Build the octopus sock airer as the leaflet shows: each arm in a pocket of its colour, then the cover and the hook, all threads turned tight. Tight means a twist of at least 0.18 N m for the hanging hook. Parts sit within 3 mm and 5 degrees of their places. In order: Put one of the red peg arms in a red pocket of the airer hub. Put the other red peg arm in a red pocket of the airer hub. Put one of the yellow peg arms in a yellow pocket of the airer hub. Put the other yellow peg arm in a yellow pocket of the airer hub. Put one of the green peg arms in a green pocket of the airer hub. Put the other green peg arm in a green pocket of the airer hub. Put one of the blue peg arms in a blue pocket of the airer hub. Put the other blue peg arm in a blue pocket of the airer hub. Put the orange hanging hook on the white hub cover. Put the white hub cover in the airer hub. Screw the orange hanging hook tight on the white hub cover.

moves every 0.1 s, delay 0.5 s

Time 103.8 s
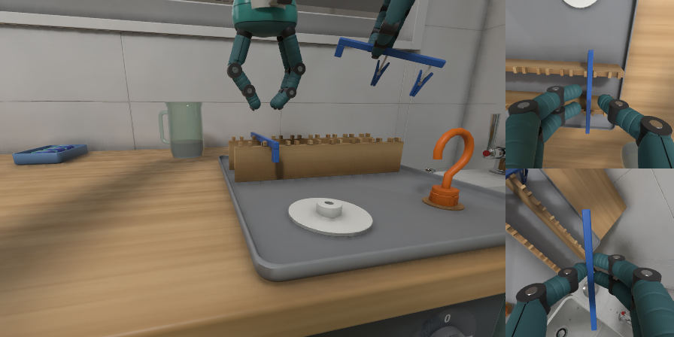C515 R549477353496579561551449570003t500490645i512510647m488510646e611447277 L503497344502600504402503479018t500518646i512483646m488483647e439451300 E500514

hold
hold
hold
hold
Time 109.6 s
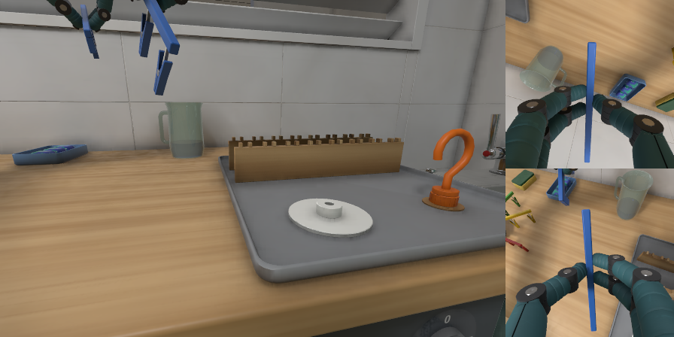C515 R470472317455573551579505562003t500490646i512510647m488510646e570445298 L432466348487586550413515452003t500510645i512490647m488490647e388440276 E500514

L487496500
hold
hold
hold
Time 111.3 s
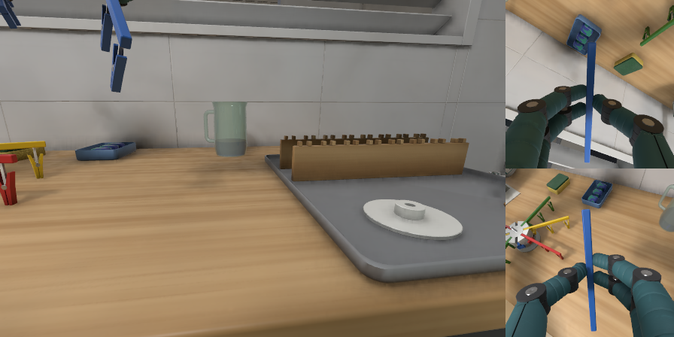C515 R464472315453573550578508562003t500490646i512510647m488510646e567444298 L404456348483572567419528449003t500510645i512490647m488490647e373442256 E500514

B497530531
B498527528
B498523524
B498518519
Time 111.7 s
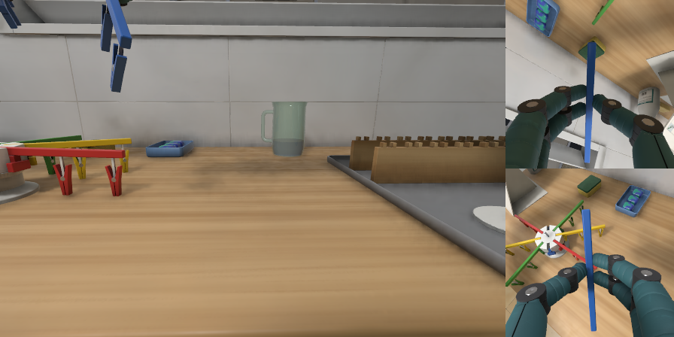C515 R464472315453573550578508562003t500490646i512510647m488510646e567444297 L404456348483573567419528449003t500510645i512490647m488490647e374442257 E500514

B499513513
R502499500500500501500 B500507507
hold
hold
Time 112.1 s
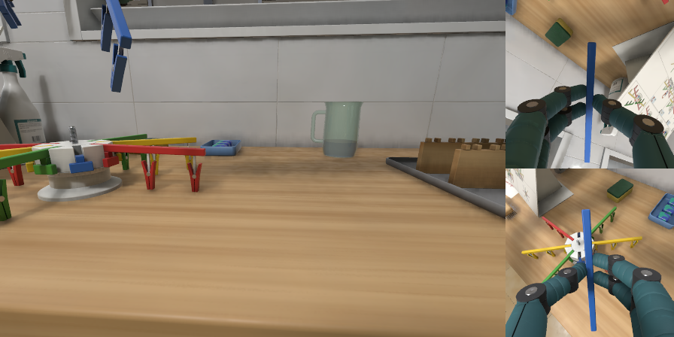C515 R464472315453573550578508562003t500490646i512510647m488510646e566444298 L404456348483572567419529449003t500510645i512490647m488490647e373442256 E500514

hold
hold
hold
hold
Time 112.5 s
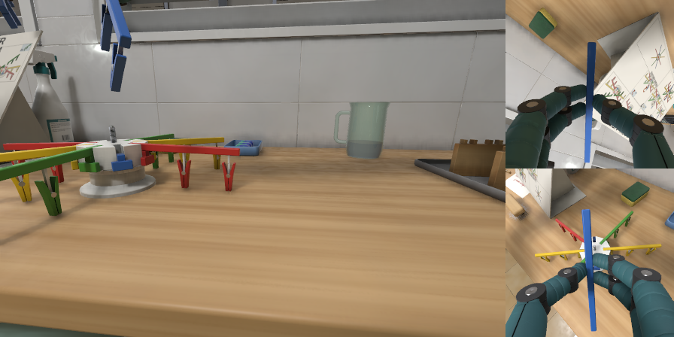C515 R464472315452572550578508562003t500490646i512510647m488510646e565444298 L404456348483572567419529449003t500510645i512490647m488490647e372442255 E500514

hold
R498505503495500495500
R495511506488500488500
R491518509482500482500
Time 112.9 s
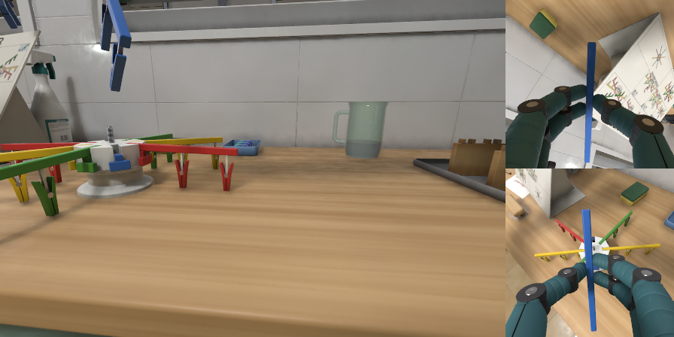C515 R464472315452572550578508562003t500490646i512510647m488510646e564444298 L404456348483572567419528449003t500510645i512490647m488490647e371442255 E500514

R488523510478500477500
R489526510478500477500
R490528509480501480500
R492530509482501482500
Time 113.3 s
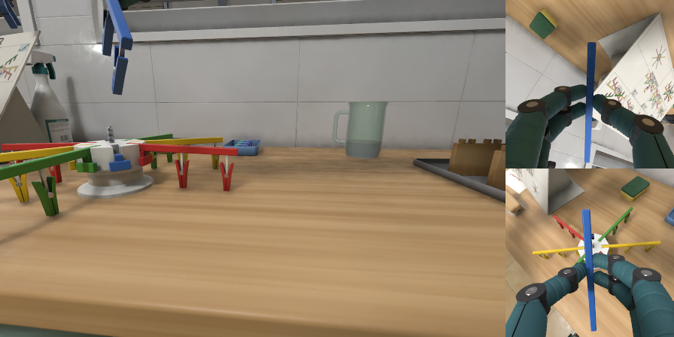C515 R464473316456577546578508562003t500490646i512510647m488510646e563444299 L404456348483572567419528449003t500510645i512490647m488490647e371442255 E500514

R494529507487500487500
R497525504494500493500
R500515503498501497500
R501506501
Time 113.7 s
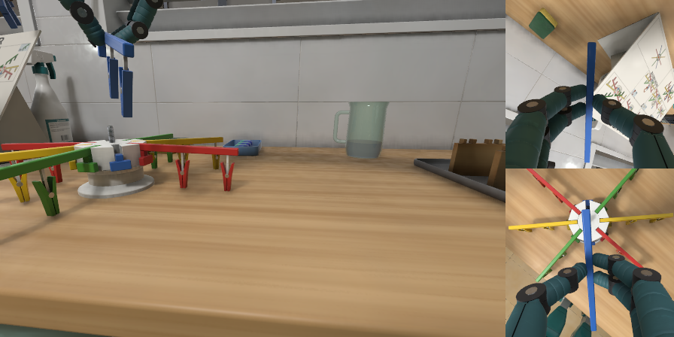C515 R460484319485597518579501561003t500490646i512510647m488510646e544444298 L404456348483572567419528449003t500510645i512490647m488490647e371442255 E500514

R500501500
hold
hold
R503506496501500501500
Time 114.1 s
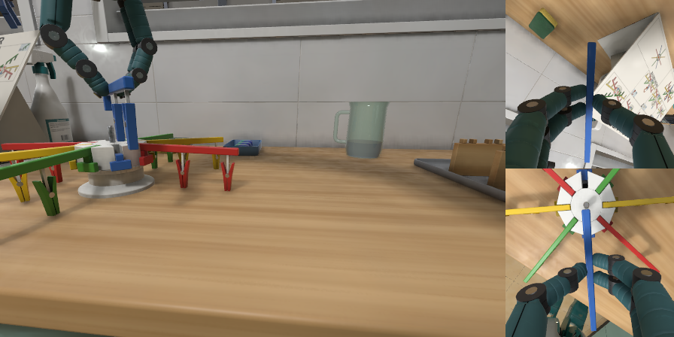C515 R458496321501600502579498561003t500490646i512510647m488510646e527449294 L404456348483572567419528449003t500510645i512490647m488490647e371442255 E500514

R506514491
R507519490
R505519493
R502517497501500500500
R500515499e502505502
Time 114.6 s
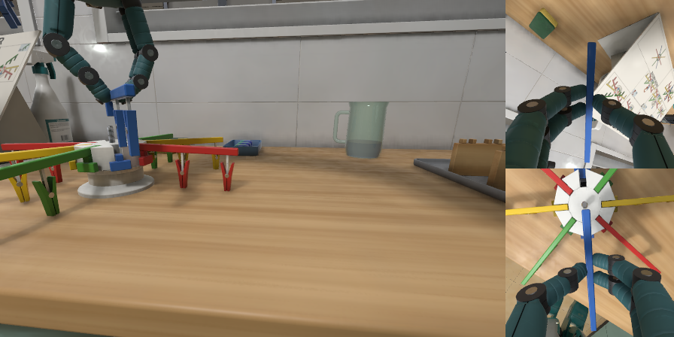C515 R458496321502600502580498560003t500490646i512510647m488510646e527450295 L404456348483572567419528449003t500510645i512490647m488490647e371442255 E500514

R499514500e501504501
R500514501
R500514501
R499513501
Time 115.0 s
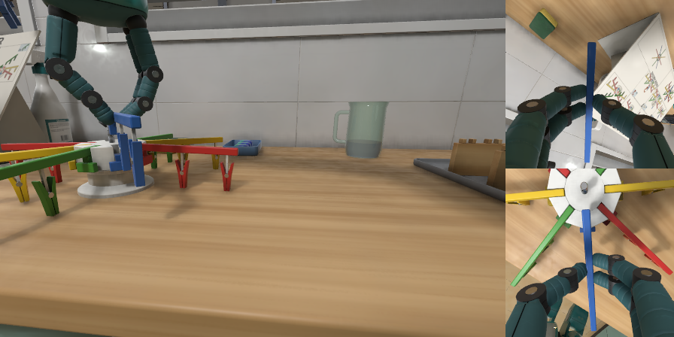C515 R461503317501600503580498560003t500490646i512510647m488510646e532454297 L404456348483572567419528449003t500510645i512490647m488490647e371442255 E500514

R499509500
hold
hold
Rt500509496i500492497m500493497
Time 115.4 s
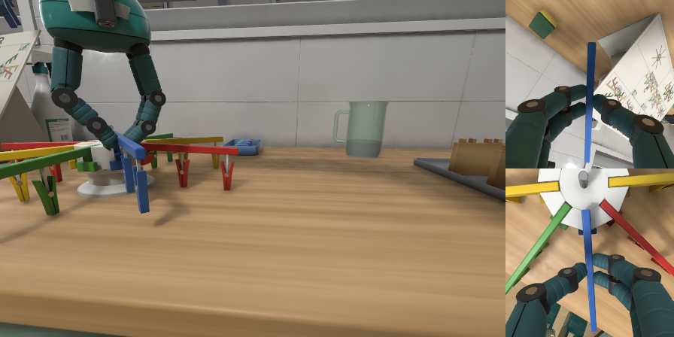C515 R461509317501600503580497560003t500490646i512510647m488510646e533457298 L404456348483572567419528449003t500510645i512490647m488490647e371442255 E500514

Rt500504499i500497499m500497499
Rt500499500i500501500m500501500
Rt500498500i500502500m500502500
Rt500497500i500503500m500503500
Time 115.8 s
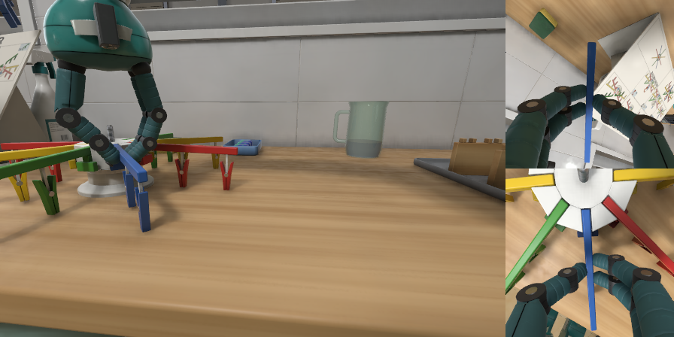C515 R461513317501600503580497560003t500490646i512510647m488510646e533459298 L404456348483572567419528449003t500510645i512490647m488490647e371442255 E500514

Rt500496500i500504500m500504500
Rt500490500i500510500m500510500
Rt500486500i500514500m500514500
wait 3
Li500509496
hold
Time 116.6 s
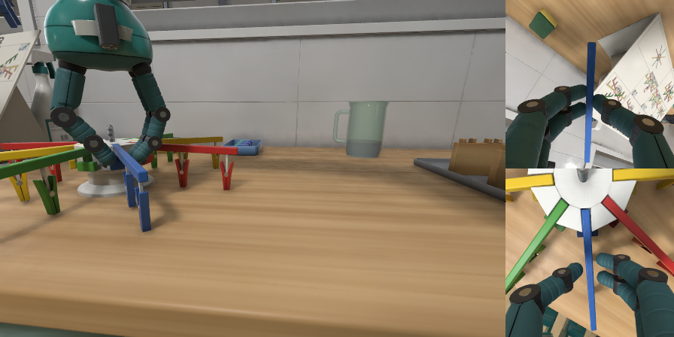C515 R461513317501600503580497560019t500481646i512517647m488518646e533459299 L404456348483572567419528449003t500510645i512490647m488490647e371442255 E500514

hold
hold
hold
R500499500
R500491500
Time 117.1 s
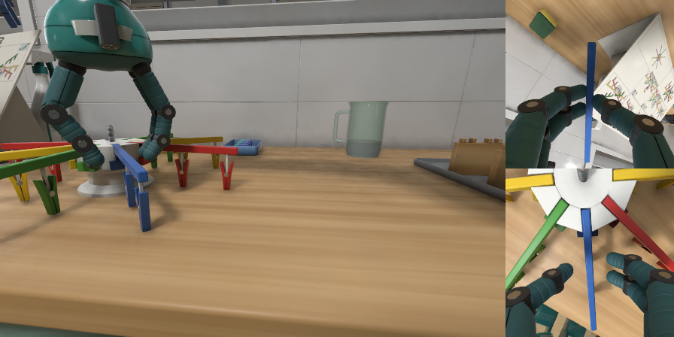C515 R461513317501600503580498560037t500472646i512527647m488527646e533459298 L404456348483572567419528449003t500510645i512490647m488490647e371442255 E500514

R501480500
R510471502501496500500
R522467504502492500500
R539473506504486499500
R553483508505481498500e553488506 L501500500
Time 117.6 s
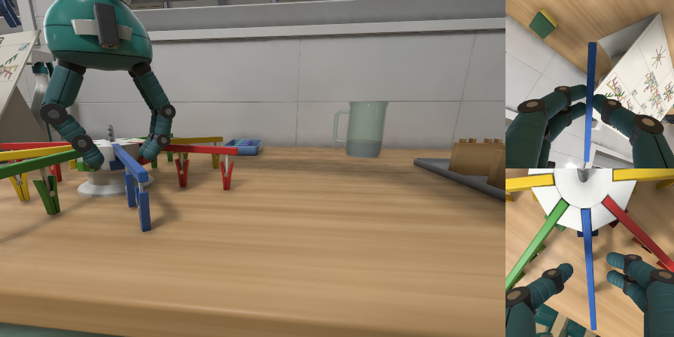C515 R461513317501600503580497560037t500472646i512527647m488527646e533459298 L404456348483572567419528449003t500510645i512490646m488490647e371442255 E500514

R561489510506479497500 L507502501495500499500
R562491510506479497500 L516505501490500497500
R562491510506479496500 L529521502482500495500
R561491510506479495500 L539539502475500494500
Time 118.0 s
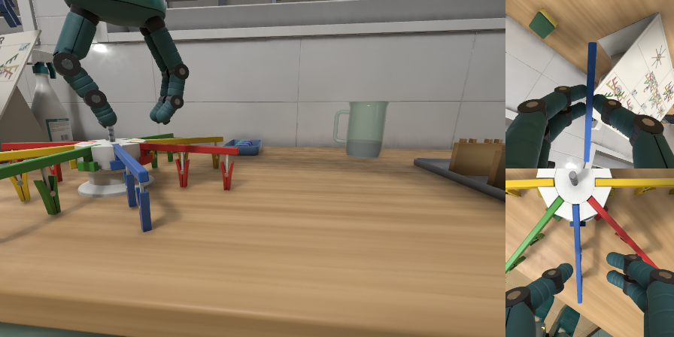C515 R467501319500600506575496566037t500472646i512527647m488527646e537453299 L404456348483572567419528449003t500510645i512490646m488490647e371442255 E500514

R561491510506478495500e556496485 L544547503471501493500
R561490510505478495500 L545545503470501492500
R561489510506479494500 L542545502473500493500
R561492509506479493500 L536547501477500494500
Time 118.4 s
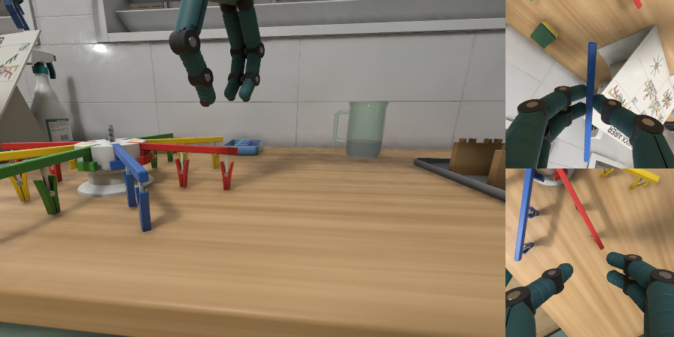C515 R493495323500599515550487585037t500472646i512527647m488527646e562450300 L409458349486579559420526446003t500510645i512490646m488490647e373441259 E500514

R560490509506479493500 L523539501485501495500
R560490509506480492500 L510529501493501498500e507511508
R559490509506480492500e540497464 L503516500e500503500
R556491508505481492500e535496463
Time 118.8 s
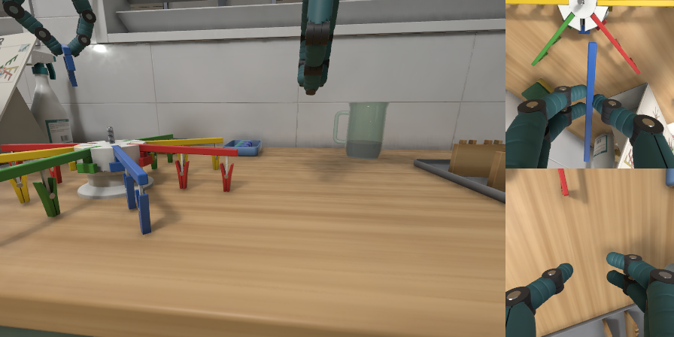C515 R520492327500597525519476595037t500472646i512527647m488527646e587449294 L428479349496598520421509439003t500510645i512490646m488490647e387444277 E500514

R544492507504485494500 L500499500
R531497505503490495500
R516497503502494497500
hold
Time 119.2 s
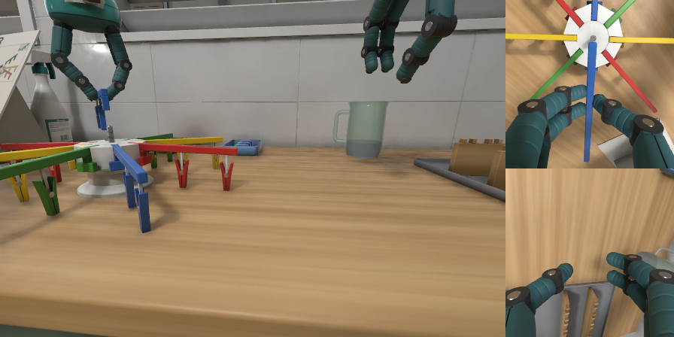C515 R546487332501594534486466593038t500472646i512527647m488527646e608450281 L437494349501600501421501439003t500510645i512490646m488490647e396450287 E500514

hold
hold
L496507506
L491515511501499499500
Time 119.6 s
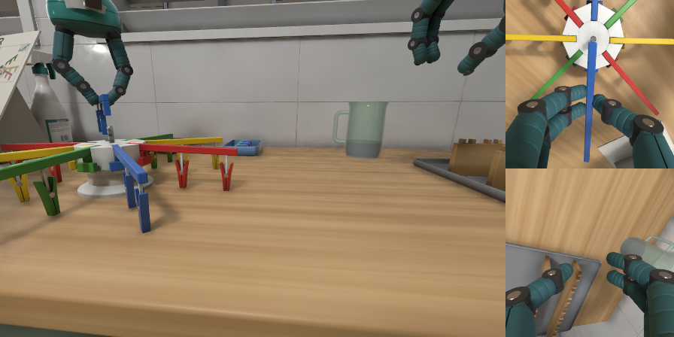C515 R563485334501592540466463586038t500472646i512527647m488527646e620449268 L437494349501600502421502439003t500510645i512490646m488490647e396451287 E500514

L491520510
L494518507
L498517503
L500514500
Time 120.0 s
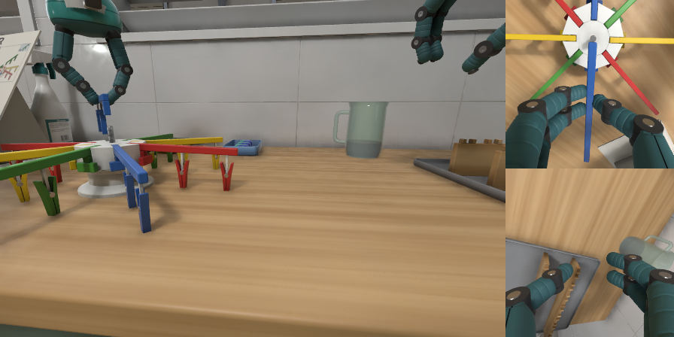C515 R564484335501592540465463586038t500472646i512527647m488527646e621449267 L437494349501600502421502439003t500510645i512490646m488490647e396451287 E500514

L501514499
L501514499
L501514500
L500513500
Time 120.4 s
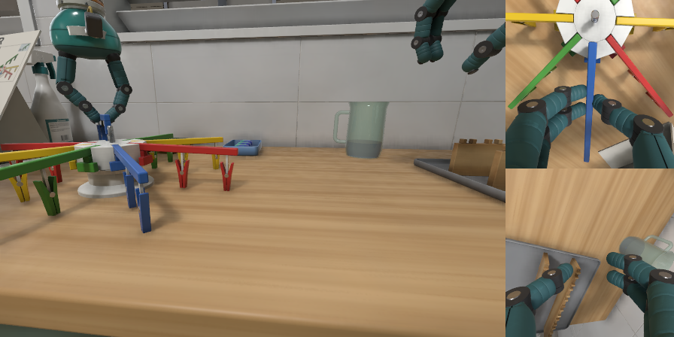C515 R564484335501592540465463586038t500472646i512527647m488527646e621449267 L433502353502600502421503438003t500510645i512490646m488490647e395454288 E500514

L500508499
hold
L500500500
hold
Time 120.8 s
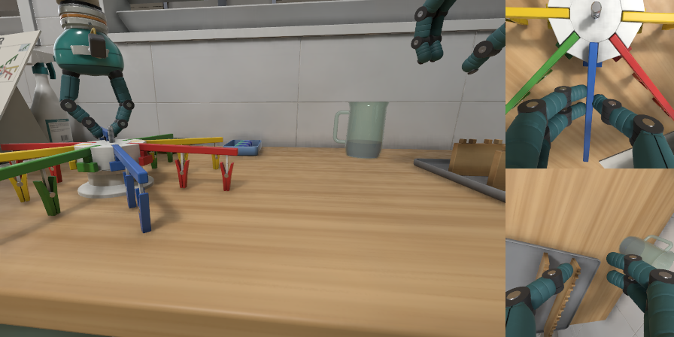C515 R564484335501592540465463586038t500472646i512527647m488527646e621449267 L434509353502600503421503438003t500510645i512490646m488490647e394457288 E500514

Lt500492497i500506498m500507498
Lt500497499i500502499m500502499
Lt500501500i500499500m500499500
Lt500502500i500498500m500498500
Lt500503500i500497500m500497500
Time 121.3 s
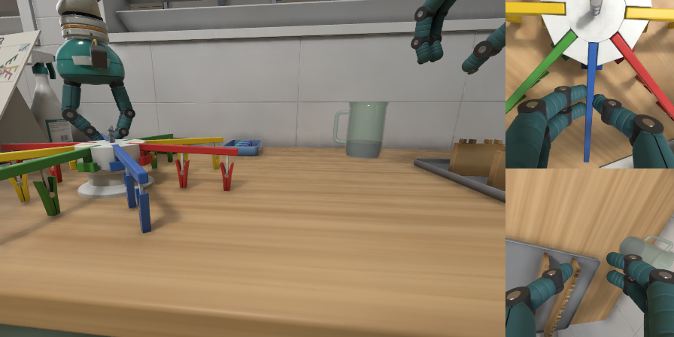C515 R564484335501592540465463586038t500472646i512527647m488527646e621449267 L434511353502600503421503438003t500510645i512490646m488490647e394459288 E500514

Lt500504500i500496500m500496500
Lt500512500i500489500m500488500
Lt500513500i500487500m500487500
Li500490500m500490499
hold
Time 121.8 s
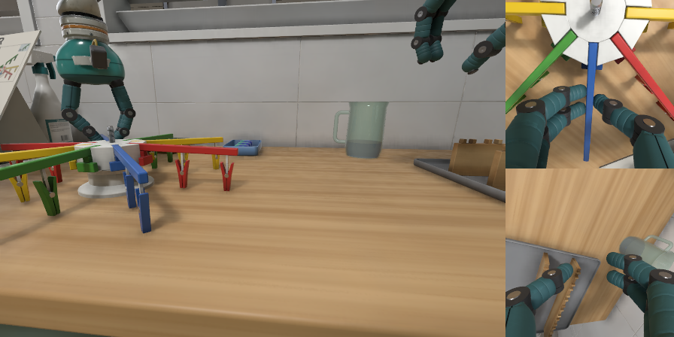C515 R564484335501592540465463586038t500472646i512527647m488527646e621449267 L434511353502600503421503438007t500512646i512488647m488488647e394459288 E500514

hold
hold
hold
hold
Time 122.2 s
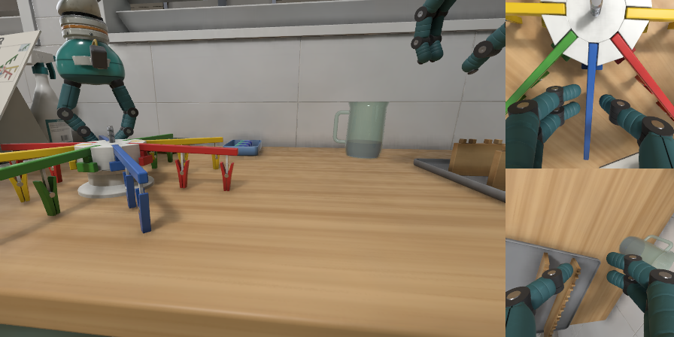C515 R564484335501592540465463586038t500472646i512527647m488527646e621449267 L434511353502600503421503438026t500522646i512480647m488479647e394459288 E500514

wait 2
L500498500
L500489500
L502478500
L511469497502500499500e503484499
L522467493504499497500e501484497
L537474487508497494500e498488496
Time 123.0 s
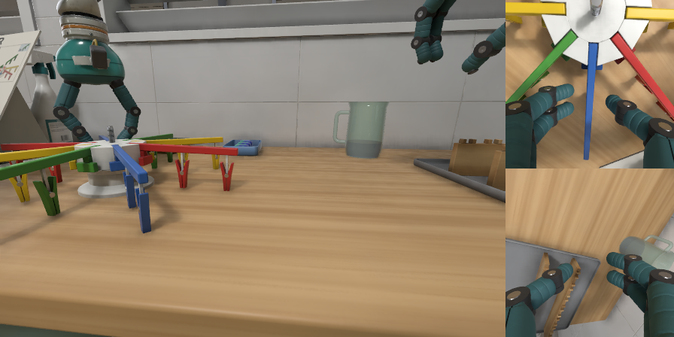C515 R564484335501592540465463586038t500472646i512527647m488527646e621449267 L434511353502600503421503438036t500527646i512474647m488474646e394459288 E500514

L551484483510497492500e497494496
L557489481511497491500e500496499
R500502502 L557491481511497490500e504496502
R501499509505500500500 L557489481511497490500
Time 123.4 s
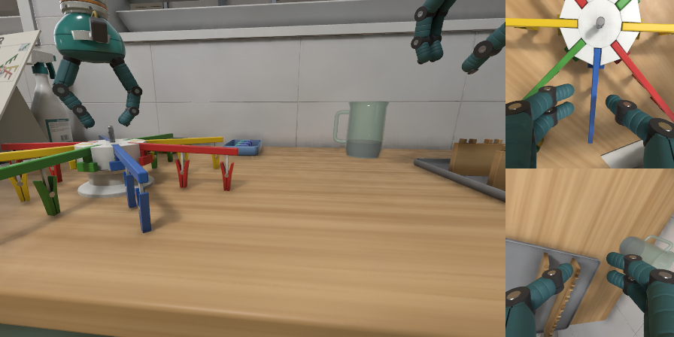C515 R564484335501592540465463586038t500472646i512527647m488527646e621449267 L437501352503600505422505438036t500527646i512474647m488474646e395455287 E500514

R501498518511500499500 L557489480510497490500
R502497528517501499500 L557489481510497490500
R501498535520501499500 L558489481511497489500
R502498531518500499500 L556489482511497489500e523495511
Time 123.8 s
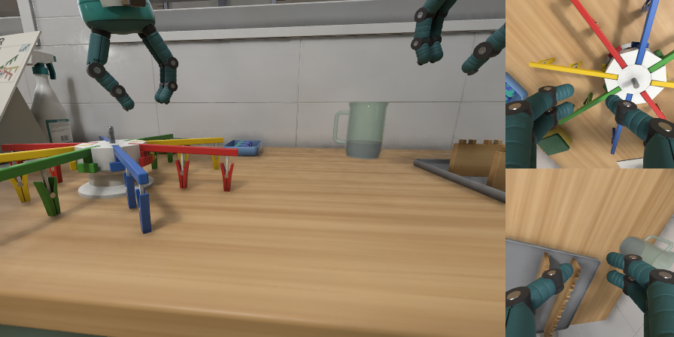C515 R564485335501592540465463586038t500472646i512527647m488527646e621449267 L459494345514597520426523437036t500527646i512474647m488474646e394451286 E500514

R501499522513500499500 L556490481510497489500e528494512
R501499511507500500500 L554490482509497490500e533496513
L551491483509498490500e533498512
L538493487507498492500e527497508
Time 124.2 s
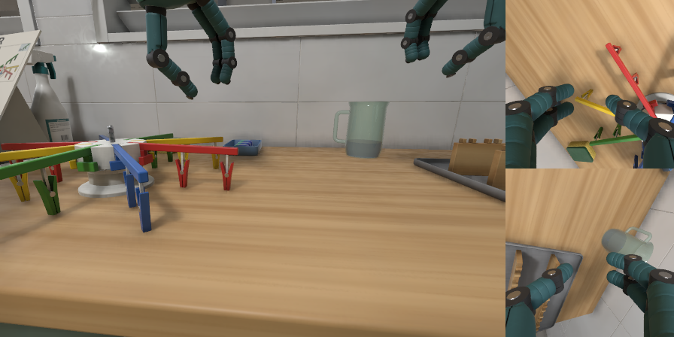C515 R564483344503583556465448578038t500472646i512527647m488527646e621450267 L484489337526590536434544439036t500527646i512474647m488474646e399450289 E500514

L525497491504499495500
L512498496
L504500499501500499500
hold
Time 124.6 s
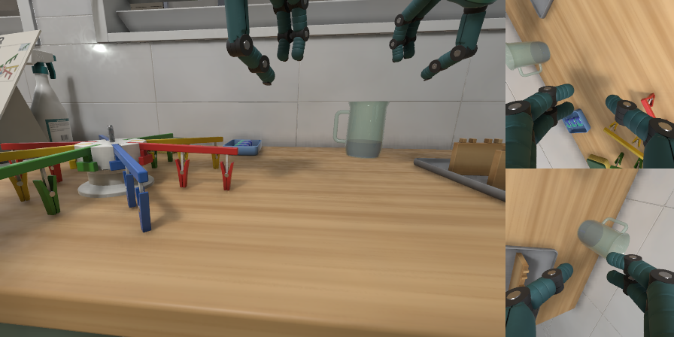C515 R565483353503573569464437569038t500472646i512527647m488527646e621453268 L508484330536578550444562444036t500527646i512474647m488474646e411448294 E500514

hold
hold
hold
B500499496
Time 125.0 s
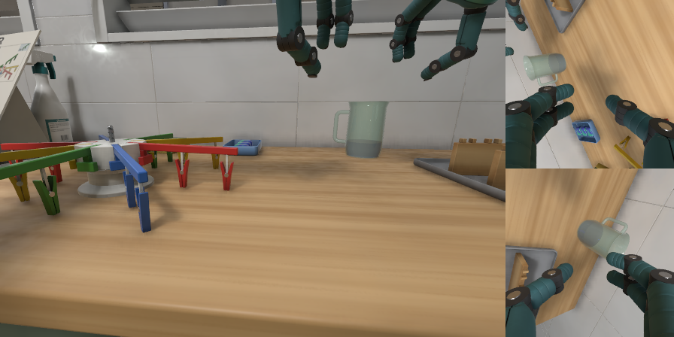C515 R565483353503573569464437569038t500472646i512527647m488527646e621453268 L518483327540573555449568447036t500527646i512474647m488474646e420447297 E500514

B500495485
B501490470
L502500500 B501486455
B501482443
B501479435
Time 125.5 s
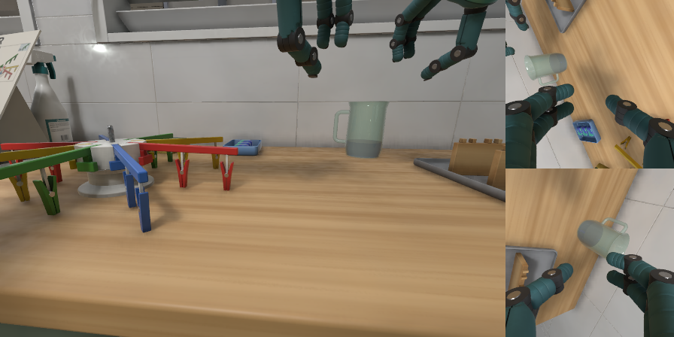C515 R565483353503573569464437569038t500472646i512527647m488527646e621453268 L518483327541572556449569448036t500527646i512474647m488474646e420447297 E500514

B501478430
B501478430
B501479433
B501482440
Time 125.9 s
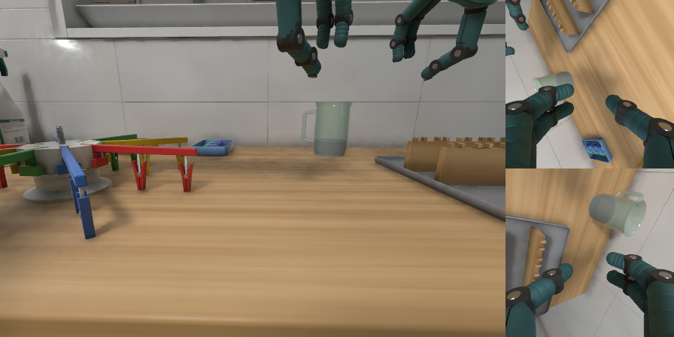C515 R565483353503573569464437569038t500472646i512527647m488527646e619453270 L518483327541573555449568448036t500527646i512474647m488474646e417447295 E500514

B501485451
B501489465
B501494480
hold
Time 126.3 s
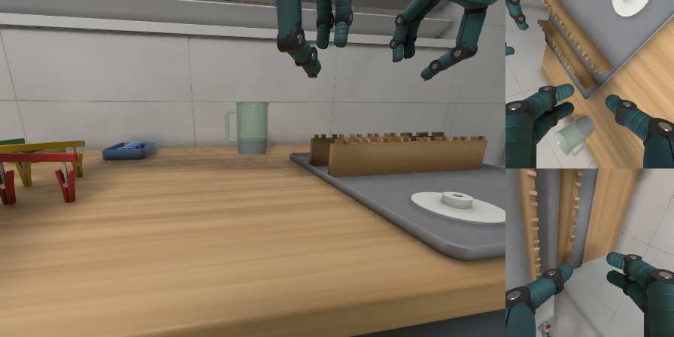C515 R565483353503573569464437569038t500472646i512527647m488527646e618453271 L518483327541573555449568448036t500527646i512474647m488474646e416447295 E500514

hold
hold
hold
hold
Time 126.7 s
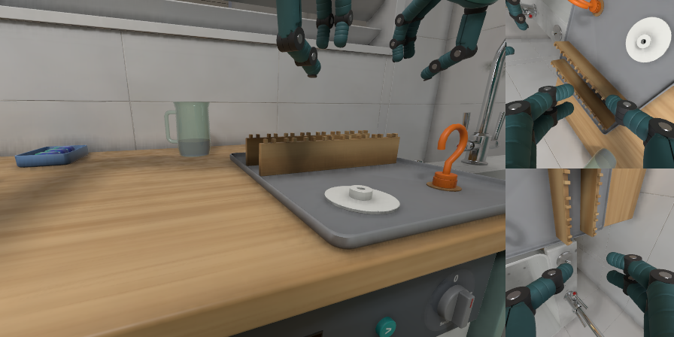C515 R565483353503573569464437569038t500472646i512527647m488527646e620453269 L518483327540573556449568448036t500527646i512474647m488474646e419447296 E500514

hold
hold
R500502493492500500500
R500505484483500501500
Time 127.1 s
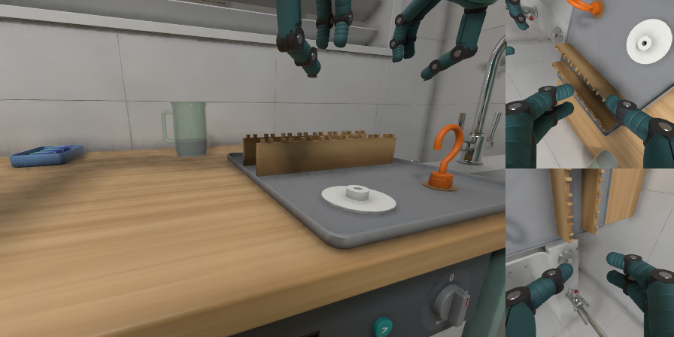C515 R565483353503573569464437569038t500472646i512527647m488527646e622453268 L518483327541573556449569448036t500527646i512474647m488474646e420447297 E500514

R500509475473500501500
R499513468465500502500
R499518465462500502500
R499524467464500501500
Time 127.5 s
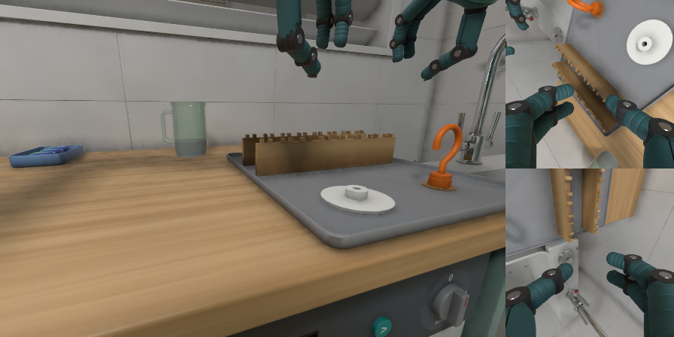C515 R565483352503574567464438570038t500472646i512527647m488527646e621453268 L518483327541573556449569448036t500527646i512474647m488474646e420447297 E500514

R499525477475500501500
R500522489488500501500
R501513496496500500500
R500505499
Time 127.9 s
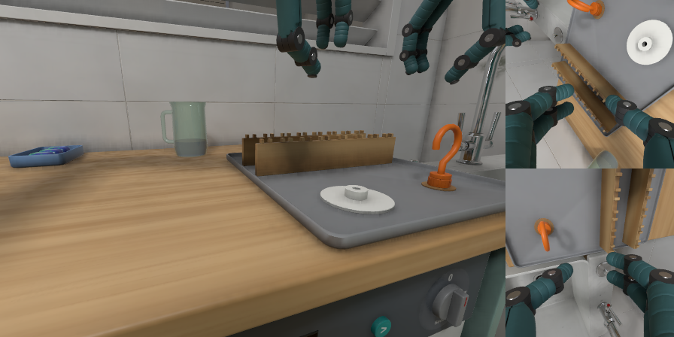C515 R564488340501595531466471589038t500472646i512527647m488527646e618451272 L518483327541573556449568448036t500527646i512474647m488474646e420447297 E500514

hold
hold
R502512501e502500498
R504524501500501500500
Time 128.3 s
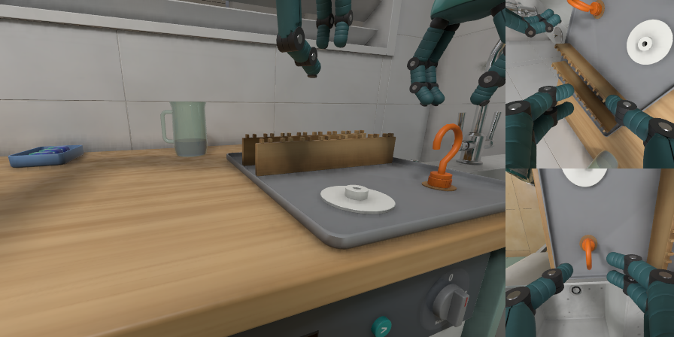C515 R564497331500600500466500594038t500472646i512527647m488527646e614454277 L518483327541573556449568448036t500527646i512474647m488474646e420447297 E500514

R504532501
R503534500
R501534500
R500531501
